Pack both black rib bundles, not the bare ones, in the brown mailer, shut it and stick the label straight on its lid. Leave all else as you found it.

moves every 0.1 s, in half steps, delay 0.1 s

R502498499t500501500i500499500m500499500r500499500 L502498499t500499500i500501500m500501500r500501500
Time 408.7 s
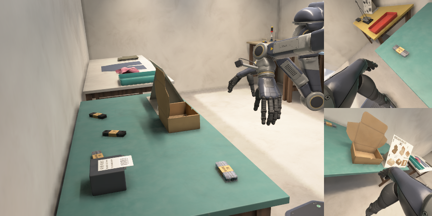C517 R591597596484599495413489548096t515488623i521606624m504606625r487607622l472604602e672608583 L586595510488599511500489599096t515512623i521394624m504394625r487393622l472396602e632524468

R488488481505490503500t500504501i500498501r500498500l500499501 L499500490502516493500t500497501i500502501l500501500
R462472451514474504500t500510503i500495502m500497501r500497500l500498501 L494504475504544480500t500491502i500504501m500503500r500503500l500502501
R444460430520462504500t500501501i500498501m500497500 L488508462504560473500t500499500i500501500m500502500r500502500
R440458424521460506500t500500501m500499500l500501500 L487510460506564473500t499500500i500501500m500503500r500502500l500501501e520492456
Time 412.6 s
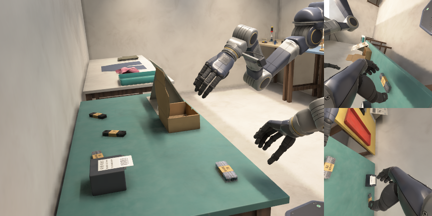C517 R535565494446582517460493409070t515504624i521589626m504589625r488590622l472590609e599572563 L576608457444582511491507401070t515496624i521411625m504410625r488410621l472408608e675565428

Re481482525
Re468466539
Re466458546 L501496504
R501498504e468452544
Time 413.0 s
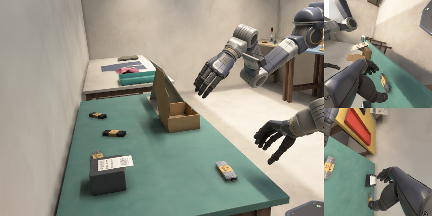C517 R535565494446582518460493409070t515504624i521589626m504589625r488590622l473590609e596568568 L575608457444582511491507401070t515496624i521411625m504410625r488410621l472408608e675565428

Re470448543
Re473444540 L503500501
Re476438537
Re480434536
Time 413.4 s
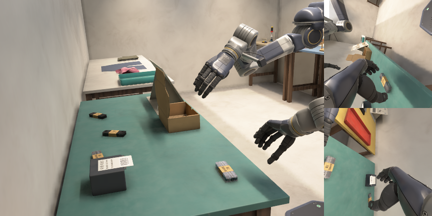C517 R535565494446582518460493409070t515504624i521589626m504589625r488590622l473590609e589557577 L575608457444582511491507401070t515496624i521411625m504410625r488410621l472408608e675565428

Re484432528
Re488428521
Re492422521
Re496422514 Le494500502
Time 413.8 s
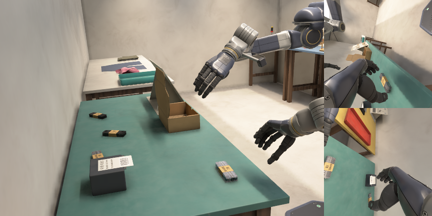C517 R535565494446582518460493409070t515504624i521589626m504589625r488590622l473590609e586542584 L576608457444582511491507401070t515496624i521411625m504410625r488410621l472408608e675565428

R503498501e502420506
Re507422502 Le496492499
Re510426499
Re514424491
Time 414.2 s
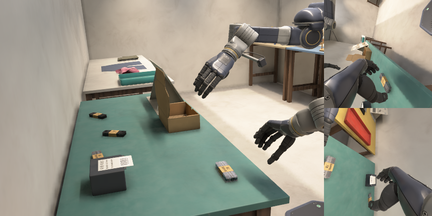C517 R535566494446582518460493409070t515504624i521589626m504589625r488590622l473590609e586524587 L576608457444582511491507401070t515496624i521411625m504410625r488410621l472408608e675565427

Re519426486
Re520438483
hold
hold
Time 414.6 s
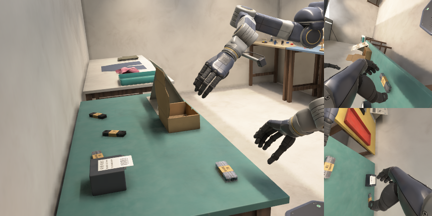C517 R535565494446582518460493409070t515504624i521589626m504589625r488590622l473590609e590508584 L576608457444582511491507401070t515496624i521411625m504410625r488410621l472408608e675564427

hold
hold
hold
Re490526503
Re485542507
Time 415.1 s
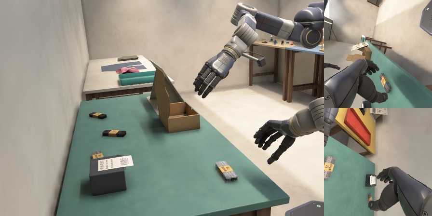C517 R535565494446582517460493409070t515504624i521589626m504589625r488590622l473590609e590507584 L575608457444582511491507401070t515496624i521411625m504410625r488410621l472408608e675564427

hold
hold
hold
hold
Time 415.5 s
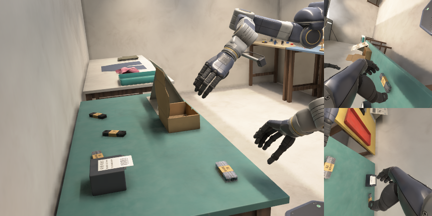C517 R535565494446582517460493409070t515504624i521589626m504589625r488590622l473590609e588512586 L575608457444582511491507401070t515496624i521411625m504410625r488410621l472408608e675564427

B501498500
B504493499
B509487497
R495502506500500500500 B513481496
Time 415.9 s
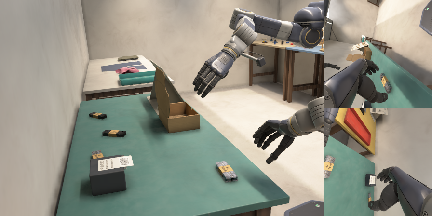C517 R534565495446582518460493409070t515504624i521589626m504589625r488590622l473590609e587512586 L574608458444582511491508401070t515496624i521411625m504410625r488410621l472408608e673564428

B516476495
B519470495
B523464494
B526460493
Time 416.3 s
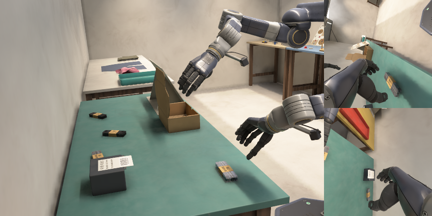C517 R518565507446582519458493409070t515504624i521589626m504589625r488590622l473590609e573512598 L558608469444582512489507401070t515496624i521411625m504410625r488410621l472408608e657564438

B529456491
B531452490
B534448490
B536445490
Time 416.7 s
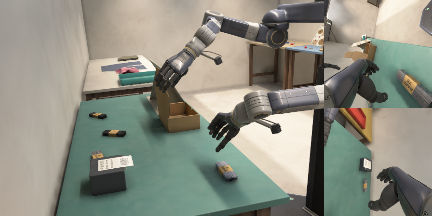C517 R499566523446582520456493410070t515504624i521589626m504589625r488590622l473590609e559512610 L538608484444582514487507401070t515496624i521411625m504410625r488410621l472408608e639564449

B537443490
R501498504 B537441489
B538440489
B539440489
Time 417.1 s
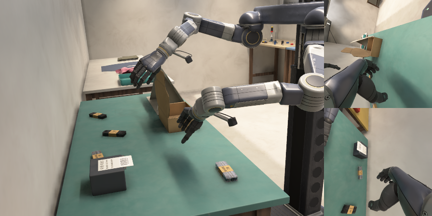C517 R474566546447582522453493412070t515504624i521589626m504589625r488590622l473590609e537512631 L511608506445582515484507402070t515496624i521411625m504410625r488410621l472408608e612564467

B539440489
B538441489
B537443489
B536445489
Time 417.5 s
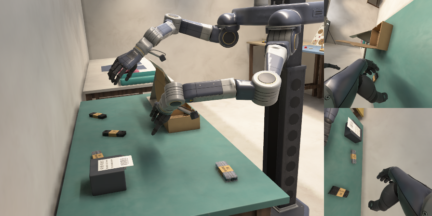C517 R447566571448582523450493414070t515504624i521589626m504589625r488590622l473590609e514512653 L484608530446582517480507402070t515496624i521411625m504410625r488410621l472408608e583564487

B534447490
B532450491
B529454492
B527459492
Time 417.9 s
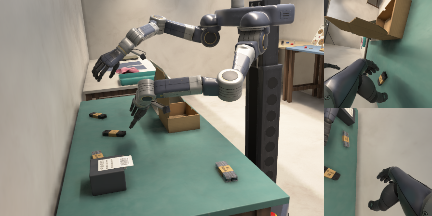C517 R426566594449582525448493415070t515504624i521589626m504589625r488590622l473590609e494512674 L461608551446582519477507403070t515496624i521411625m504410625r488410621l472408608e558564506

B524464493
B520469494
B517474495
B514479496
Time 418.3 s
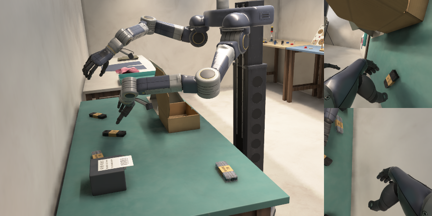C517 R411566609449582526446493416070t515504624i521589626m504589625r488590622l473590609e480512689 L445608566447582520475507403070t515496624i521411625m504410625r488410621l472408608e541564519

B510485497
B505492499
hold
hold
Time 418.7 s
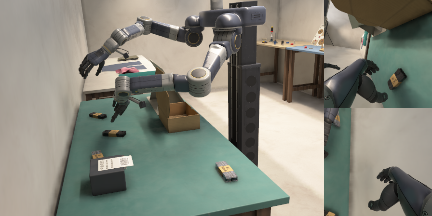C517 R406566615450582526445493417070t515504624i521589626m504589625r488590622l473590609e474512696 L440608571447582520475507404070t515496624i521411625m504410625r488410621l472408608e533564525

hold
hold
hold
hold
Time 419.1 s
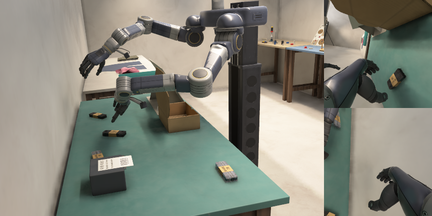C517 R407565614449582526445493417070t515504624i521589626m504589625r488590622l473590609e474512695 L441608571447582520475507404070t515496624i521411625m504410625r488410621l472408608e533564525

hold
hold
hold
hold
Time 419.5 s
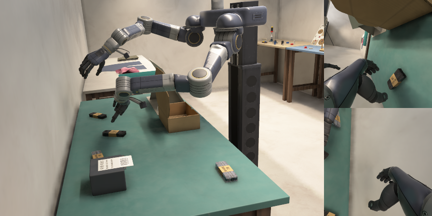C517 R407565614449582526445493417070t515504624i521589626m504589625r488590622l473590609e474512695 L441608571447582520475507404070t515496624i521411625m504410625r488410621l472408608e533564525

R500526522495502516500e502502517
R500556543491502531500e502520539
R502570553490500537500
R501578555490498534500
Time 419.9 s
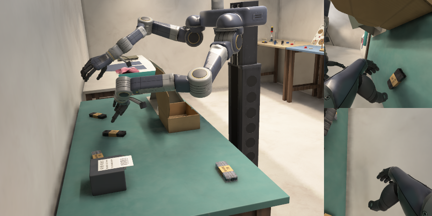C517 R406573620438574524446482418070t515504624i521589626m504589625r488590622l473590609e475513700 L441608571447582520475507404070t515496624i521411625m504410625r488410621l472408608e533564525

R499584559491498527500
R497584560495500512500e510584551
R495582561502502495500e513544534
R492578558507502478500e507508519
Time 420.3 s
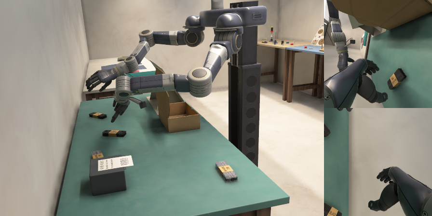C517 R405591632428566520450470419070t515504624i521589626m504589625r488590622l473590609e476533713 L440608571447582520475507404070t515496624i521411625m504410625r488410621l472408608e533564525

R491576556509500469500e502480504 Le495502503
R491574556510500463500e495458487
R491566552509500464500e489456470
R495534530504500478500
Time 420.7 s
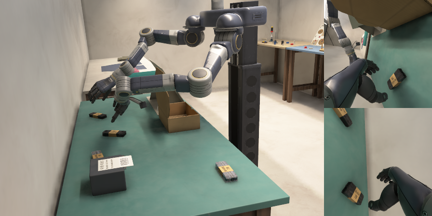C517 R403609645446580526445489417070t515504624i521589626m504589625r488590622l473590609e477530714 L440608571447582520475507404070t515496624i521411625m504410625r488410621l472408608e533564525

R500506509
hold
hold
hold
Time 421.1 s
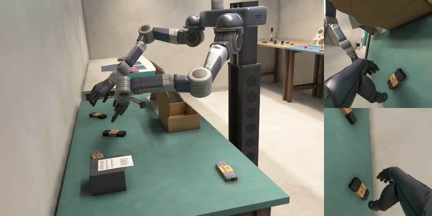C517 R403611647451583526444493417070t515504624i521589626m504589625r488590622l473590609e476526712 L441608571447582520475507404070t515496624i521411625m504410625r488410621l472408608e533564525

R501504502t500502500i500501500m500499500r500499500l499500500 L499504503t500499500i500501500m500501500r500501500l500501500
R494526505t500503500r500498500l499500500 L490530512499502498500t500496500i500502500r500502500
R487550509t500509500i500498500m500498500r500497500l500499500 L480556522498502496500t500490500i500505500m500502500r500503500l500502501
R485560510t500502500m500497500r500497500 L474568524498502496500t500496500i500502500m500501500
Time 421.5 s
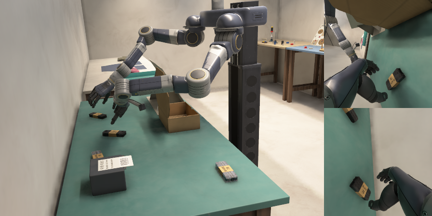C517 R402615648451583526444493417068t515506624i521590626m504588625r488589622l472588610e476528712 L439613572448583520474507404067t515494624i521412625m504411625r488411621l472410609e532565527

R487556509t500502500i500497500m500496500r500497500l500499499 L475566522498502496500t500489500i500506500m500505500r500503500l500504501e459510543
R492550506i500497500 L483560515t500499500i500501500m500501500e468508539
R498542505t500504500i501500500m500499500r500496500l499499499 L490552507t500493500i500505500m500502500r500504500l500504500e477512534
R501530502t501514500i500496500m500498500l499501499 L497536504t500503500i500501500m500503500l500501499
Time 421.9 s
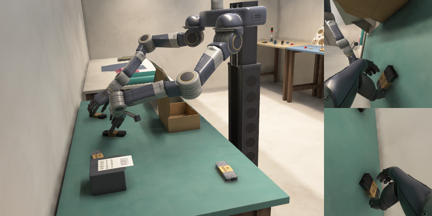C517 R399628650451583526444493417061t515509624i521586626m504585625r488585622l473583611e476540710 L434627576450584520473507404055t515486624i521417625m504414625r488415621l472414610e524568535

R501516502t500506500i500494500m500493500r500493500l499500498 L503518501t500497500i500503500m500502500r500506500l500505499
R502506499t500511500i500490500m500488500r500488500l499497498 L504506498t501488498i500507499m500505499r500506500l500505500
Rt501510500i500489500m500488500r500488500 Lt503477496i500513499m500506499
Ri500488500m500489500r500489500l500492499 Lt504472493i500515498m500509499r500504500l500503500
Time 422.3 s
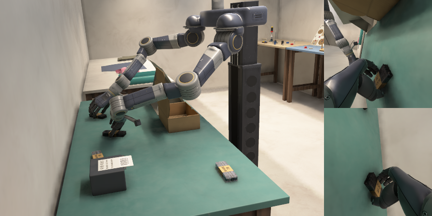C517 R399631650451583526444493417043t513519624i521579626m504576626r488575622l472579610e476544710 L434630576449584520473507404044t513480624i521422625m504418625r488421621l472419609e523570538

R501504502500502500500t502499500i500491500m500499500r500497500l500493500 Lt503479494i500513498m500507499r500503500l500503500
Rt502510497i500496498m500497498 Lt503479494i500517497m500508499r500505500l500506500
Rt503522494i500494498m500494497 Li500518497m500508499r500505500
R504504503t504529491i500490497m500492497 Lt502479494m500508499
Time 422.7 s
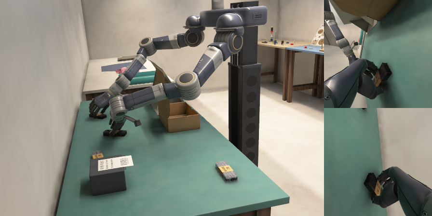C517 R398631650451583527444493418037t514522624i520573625m504574625r488570622l472572609e476545710 L434631576450584521473507404034t515473623i521424625m504422625r488426622l472424609e523570538

Rt504525492m500490497 Lt502478493r500502500l500502500
Rt503525492i500486497m500487496r500498500l500498500 Le497506508
Rt503524493 Le498516514
Le500520518
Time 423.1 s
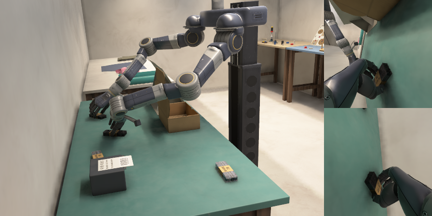C517 R399631650451583527444493418034t514525623i520574625m504575625r488569622l472571609e476545710 L434630577450584521473507404034t514473623i521424625m504423625r488429621l472427609e523571539

Le500520518
hold
Re505516504 Le497510513
Re511534512
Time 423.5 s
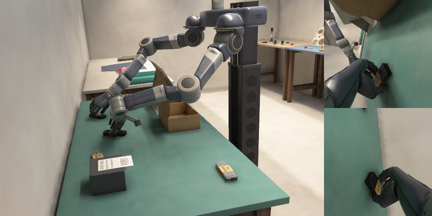C517 R399631650451583527444493418034t514525624i520574625m504575625r488568622l472570609e476545710 L434630577450584521473507404034t514473623i521424625m504423625r488429621l472427609e524574541

Re518548518
Re522554516
Re522552511
Re524556508
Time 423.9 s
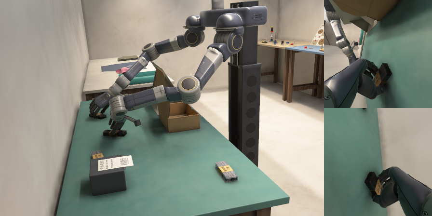C517 R399631650451583527444493418034t514525624i520574625m504575625r488568622l472570609e480554714 L434630577450584521473508404034t514473623i521424625m504423625r488429621l472427609e524575542

Rt501520494i501488498m501488497e527560504
R496500500500500500500t499516496i501490499m501490498 L498500501
Rt498516496 L498500501500500500500
Ri500491498
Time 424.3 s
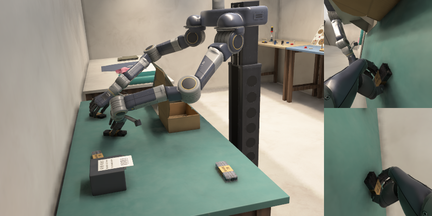C517 R398630651450582528443493418035t515524624i521574625m504574626r488568622l472570609e481557715 L434630577449584521473507404034t514473623i521425625m504423625r488429621l472427609e523575542

R504500498t499518495
hold
R498500501
Re496490497
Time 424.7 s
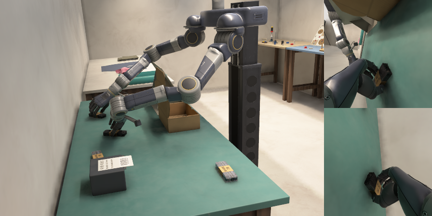C517 R398630651450582527443493418035t514524624i521573625m504574626r488568622l472570609e481557715 L434630577449584521473508404034t514473623i521425625m504423625r488429621l472427609e524575542

Re493486495
Re493484495
hold
R504496500
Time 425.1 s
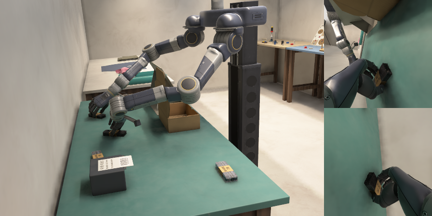C517 R397630651451583527443493418035t514524624i521573625m504574626r488568622l472570609e480555714 L433630577450584521473508404034t514473623i521424625m504423625r488429621l472427609e524575542

hold
hold
R503462501t501519495m500490497 L502466499
R504426498t502522493i499490498m500489496 L504432500
R510404493t502525492i499489498m500488496 L512408501500498500500t502480494i499516497
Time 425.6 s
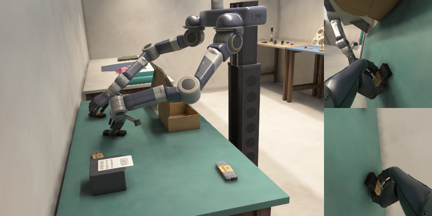C517 R397628650451583527443493418035t514524624i521573625m505574626r488568622l472570609e480552715 L433628576450584521473507404034t514473623i521425625m504423625r488429621l472427609e524575541

R522404482500498500500t502526492i499488498e493428508 L522404504500494500500t501483495i499514497m500506498e518482464
R533402472e492426502 L534400505500492500500t502480494i499516497
R540400464500496500500e495432498 L541398506501490502500t502477492i500517496m500507498e535488462
R543400458500496500500e497434495 L547398508501486502500e536484466
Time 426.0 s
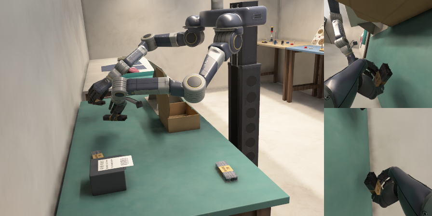C517 R401607647450582527444493417034t514524624i521573625m504574626r488568622l472570609e479537718 L437608577449584518477507403034t514474623i521425625m504423625r488429621l472427609e529572533

R543398458500494500500e500434491 L549396508501484502500t502476492i500518496m500509498r500502500l500502500e533480467
R548404457500490500500e503436492 L552400509500480500500e528482468
R546400458500486500500e508432494 L549396508500474500500e527476468
R546400458500480500500e511446499 L548398511501466502500e525470469
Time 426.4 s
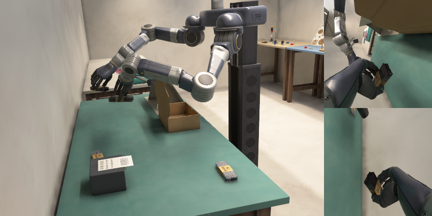C517 R412583636448582523450493414034t514524624i520573625m504574626r488568622l472570609e480519718 L449583578446584510492506401034t514474623i521425625m504424625r488430621l472429609e539567523

R546400458500472500500e508488512 L549398513499458503500e520460469
R545402461500466500500e506508517 L548400514499448503500e511448469
R544402464498460501500e504516512 L546402515499442503500e500434473
R544402464499458503500e500510504 L545404513501440502500e485418480
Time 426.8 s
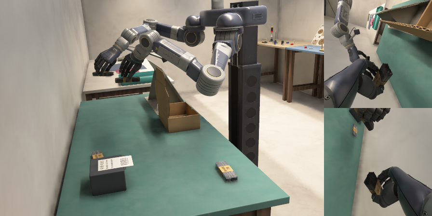C517 R421561627444582511470493405034t514524624i520573625m504574626r488568622l472570609e482517721 L459561580444582489526505404034t514474623i521425625m504424625r488431621l472429609e542556517

R541408466499460503500e497500495 L542410512501444502500e474410489
R527442477500474500500e496498493 L527444509501466502500e479440498
Re496500493 L511480503501488502500
hold
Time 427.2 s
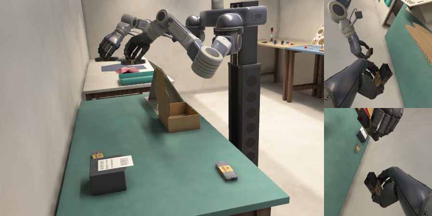C517 R428546621442582498493493401034t514524624i520573625m504574626r488568622l472570609e482517720 L466546581449581472555506417034t514474623i521425625m504424625r488431621l472429609e539543515

R500498500 L500500500
Rt500525492i500487497
hold
L505498502
